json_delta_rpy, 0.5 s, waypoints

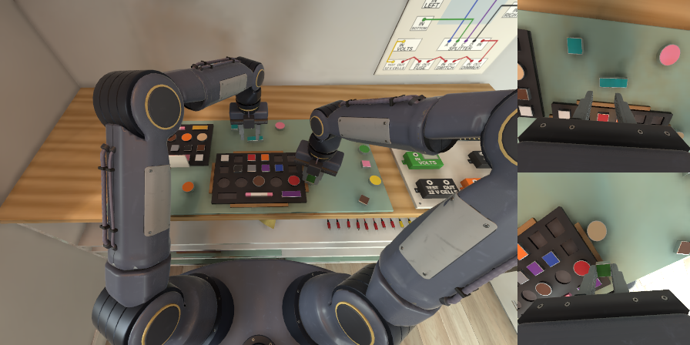R 386 -158 60, 0 0 -100, -42 -91 1, 25. L 556 21 56, 0 0 -100, 2 -100 0, 38. Base. Head -1 56. Camera 43 -2 611, 55 -1 -83, -1 -100 0

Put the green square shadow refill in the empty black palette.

{"right": {"position": {"x": 86.0, "y": 34.9, "z": -4.3}, "rotation": {"roll": 0.1, "pitch": -0.2, "yaw": 19.1}, "grip": 0.17}, "left": {"position": {"x": 75.2, "y": 55.7, "z": -9.5}, "rotation": {"roll": -0.1, "pitch": -0.1, "yaw": 1.3}}, "base": {"forward": 0.0, "left": 0.1, "turn_left": 0.0}}
